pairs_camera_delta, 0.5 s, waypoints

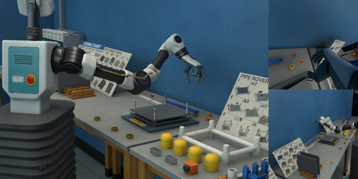R 304 -41 2073, -2 99 10, 97 5 -25, 35, tips 15 22 124, 24 72 125, 6 72 125, -10 40 66, -21 39 60. Base. Camera 615, 0 -98 -22

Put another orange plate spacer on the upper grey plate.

position x=+0 y=+0 z=+0 grip=-1 thumb thumb_x=+0 thumb_y=+0 thumb_z=+0 index index_x=+0 index_y=+0 index_z=-1 middle middle_x=+0 middle_y=+0 middle_z=+0 ring ring_x=+0 ring_y=+0 ring_z=+0 little little_x=+0 little_y=+0 little_z=+0 | base forward=-12 left=-34 turn_left=+3.4
